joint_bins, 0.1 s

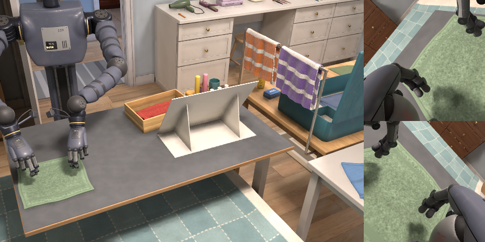R joints 66 26 -67 58 63 -51 5, 722 -167 53, -1 0 -100, 91 41 -1, 44, tips 14 17 125, 24 76 125, 6 76 125, -10 40 66, -21 39 59. L joints 70 6 -77 52 45 -56 41, 713 3 48, -1 0 -100, -98 20 1, 43, tips 15 -18 124, 23 -76 125, 6 -76 125, -10 -40 66, -21 -39 59. Torso joints 685. Base. Camera 1979 -7 1004, -80 28 -53, 32 95 3

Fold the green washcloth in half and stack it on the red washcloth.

129 121 130 112 133 131 115 117 128 128 128 128 128 128 128 128 128 128 128 128 128 128 128 128 123 129 118 128 132 125 116 128 128 128 128 128 128 128 128 128 128 128 128 128 128 128 128 128 128 128
